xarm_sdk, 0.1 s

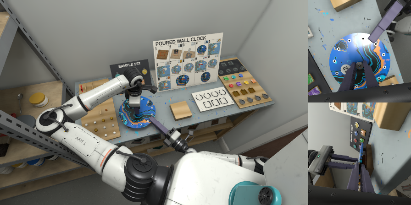R 336 309 42, 39 92 0, 0 0 -100, 6. L 355 401 62, 0 0 -100, -93 -38 0, 24. Base. Camera 23 207 744, 51 16 -85, 36 -93 4
right.set_servo_cartesian([335.8, 309.4, 42.5, -89.9, -0.1, -22.9])
right.set_gripper_position(39)
left.set_servo_cartesian([355.2, 401.5, 61.7, -179.9, -0.1, -67.9])
left.set_gripper_position(158)
base.move(0.0, 0.0, 0.0)

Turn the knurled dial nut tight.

right.set_servo_cartesian([336.0, 309.4, 42.3, -89.9, -0.1, -23.0])
right.set_gripper_position(0)
left.set_servo_cartesian([355.2, 401.6, 61.7, -179.9, -0.1, -93.5])
left.set_gripper_position(0)
